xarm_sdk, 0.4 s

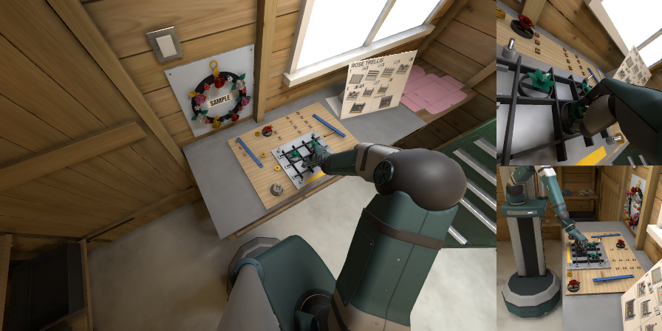R 449 447 851, 9 7 -99, 65 75 11, 8, tips 17 30 123, 16 61 125, 6 45 63. Base. Head 63 63. Camera -31 230 1585, 21 41 -89, 89 -45 0
arm.set_servo_cartesian([448.8, 447.3, 851.2, 173.5, 1.4, 139.1])
arm.set_gripper_position(71)
arm.move_thumb(16.5, 30.3, 123.0)
arm.move_index(16.1, 61.4, 124.7)
arm.move_middle(6.4, 45.3, 62.5)
base.move(0.0, 0.0, 0.0)
head.move(63.0, 62.9)

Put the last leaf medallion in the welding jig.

arm.set_servo_cartesian([448.8, 447.5, 860.7, 173.5, 1.4, 139.1])
arm.set_gripper_position(223)
arm.move_thumb(15.5, 15.8, 123.6)
arm.move_index(15.9, 76.8, 125.3)
arm.move_middle(6.4, 45.3, 64.5)
base.move(-0.1, 0.0, 0.0)
